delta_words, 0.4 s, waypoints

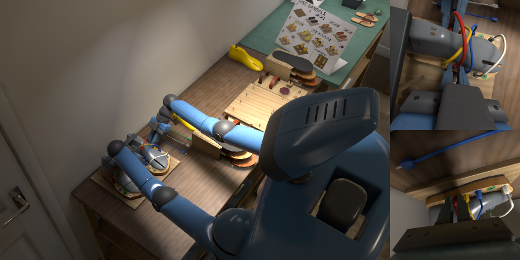R -202 1409 1173, -43 75 -49, 74 -2 -67, 14. L -244 1410 1071, 31 87 39, 81 -2 -59, 16. Base. Camera 2285, 0 75 67, 100 0 0

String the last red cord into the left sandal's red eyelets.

R left 2 up 13 near 1 tipaway 6 tipright 5 open 1 L right 0 B500500500
